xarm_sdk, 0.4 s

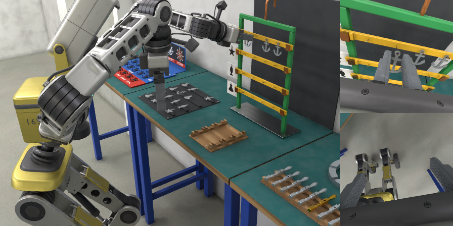R 334 -270 1120, 0 0 -100, 0 -100 0, 110. L 642 154 1126, 82 45 -34, 48 -88 0, 19. Base. Camera 346 -1161 1530, 1 89 -46, 100 -4 -5
right.set_servo_cartesian([333.9, -270.4, 1119.8, -179.9, 0.0, 0.0])
right.set_gripper_position(850)
left.set_servo_cartesian([642.4, 154.1, 1126.4, -179.3, -70.4, 28.1])
left.set_gripper_position(147)
base.move(0.0, 0.0, 0.0)

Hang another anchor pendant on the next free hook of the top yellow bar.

right.set_servo_cartesian([333.8, -270.4, 1119.8, -179.9, 0.0, 0.0])
left.set_servo_cartesian([654.2, 163.3, 1122.7, -180.2, -67.9, 29.0])
left.set_gripper_position(106)
base.move(0.0, 0.1, 0.0)
